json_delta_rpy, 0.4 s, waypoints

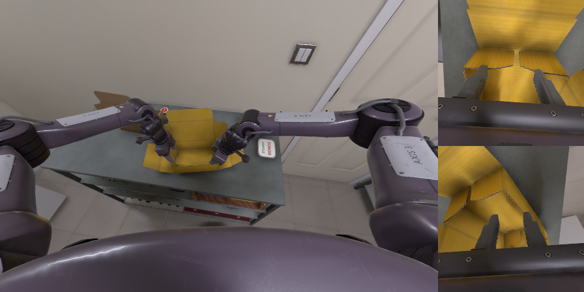R 466 18 126, 14 41 -90, -92 38 3, 35. L 517 226 85, -1 -14 -99, 100 6 -2, 68. Base. Head -1 55. Camera 128 0 709, 57 -1 -82, -1 -100 0

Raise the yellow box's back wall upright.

{"right": {"position": {"x": 17.6, "y": -49.7, "z": 3.9}, "rotation": {"roll": 4.6, "pitch": 3.5, "yaw": -16.9}}, "left": {"position": {"x": -1.6, "y": -0.3, "z": -4.5}, "rotation": {"roll": 0.0, "pitch": 0.2, "yaw": 0.0}}, "base": {"forward": 0.0, "left": 0.1, "turn_left": 0.0}, "head": {"pan": 0.1, "tilt": 0.0}}
